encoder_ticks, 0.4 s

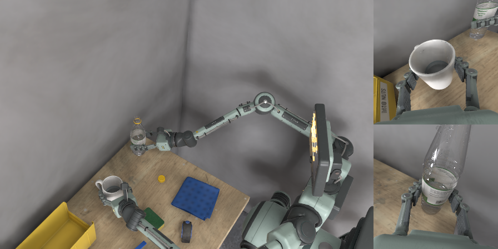R joints 104 0 -123 66 31 -33 -80, 826 142 77, 87 34 -35, 36 -93 -1, 60. L joints -63 113 52 82 142 -22 136, 748 395 87, 80 -38 -47, -43 -90 1, 77. Torso joints 249. Camera 139 961 1402, 32 -58 -75, -84 -55 7
3232,2046,653,2798,2401,1677,1142,60,1328,3337,2637,2978,3661,1801,3591,77,249

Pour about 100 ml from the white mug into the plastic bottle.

3213,2051,650,2776,2387,1683,1146,57,1279,3329,2643,2989,3680,1848,3557,68,250
